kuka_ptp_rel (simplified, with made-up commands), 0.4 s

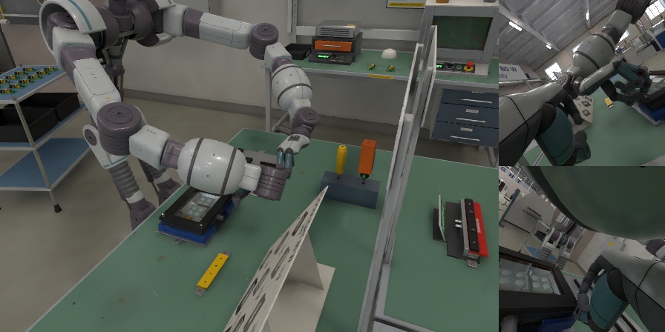R joints 80 27 -81 50 129 -115 -123, 639 -178 872, -45 26 -85, -74 42 52, 0, tips 25 47 133, 28 66 136, 9 56 79. L joints 95 23 -112 66 10 33 66, 797 -102 904, 10 -56 -83, -14 81 -57, 5, tips 24 -40 133, 27 -76 135, 9 -55 93. Torso joints 523. Base. Camera 1210 -995 1550, -44 73 -51, 87 50 -3

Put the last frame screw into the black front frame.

R: PTP_REL {A1 -0.24, A2 -0.27, A3 0.06, A4 -0.65, A5 -0.38, A6 -0.10, A7 -0.50}
L: GRIP(4.1)
